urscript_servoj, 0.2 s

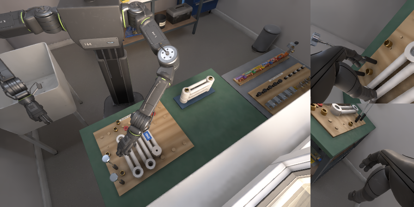R joints 87 88 -119 120 66 -26 10, 409 -329 914, 0 0 -100, 86 52 0, 55, tips 12 6 105, 20 73 106, 5 73 105, -8 34 55, -18 33 50. L joints 81 26 -107 66 103 -30 -37, 642 90 909, 19 8 -98, -42 91 0, 61, tips 12 -2 105, 20 -76 106, 6 -75 105, -8 -34 55, -18 -33 50. Torso joints 788. Base. Camera 862 173 1642, -53 10 -84, 15 99 2
servoj([1.5160, 1.5331, -2.0721, 2.0871, 1.1481, -0.4510, 0.1752]) # right
rq_move(81) # right
set_thumb([0.012, 0.006, 0.105]) # right
set_index([0.020, 0.073, 0.106]) # right
set_middle([0.005, 0.073, 0.105]) # right
set_ring([-0.008, 0.034, 0.055]) # right
set_little([-0.018, 0.033, 0.050]) # right
servoj([1.4144, 0.4594, -1.8643, 1.1471, 1.7998, -0.5212, -0.6510]) # left
rq_move(63) # left
set_thumb([0.012, -0.002, 0.105]) # left
set_index([0.020, -0.076, 0.106]) # left
set_middle([0.006, -0.075, 0.105]) # left
set_ring([-0.008, -0.034, 0.055]) # left
set_little([-0.018, -0.033, 0.050]) # left
set_torso([0.788])
set_base([0.000, 0.000, 0.0000])

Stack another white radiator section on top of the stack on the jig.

servoj([1.4022, 0.4518, -1.8602, 1.1345, 1.8035, -0.5187, -0.6651]) # left
rq_move(62) # left
set_middle([0.006, -0.076, 0.105]) # left
set_little([-0.017, -0.033, 0.050]) # left
set_base([0.000, 0.000, 0.0002])
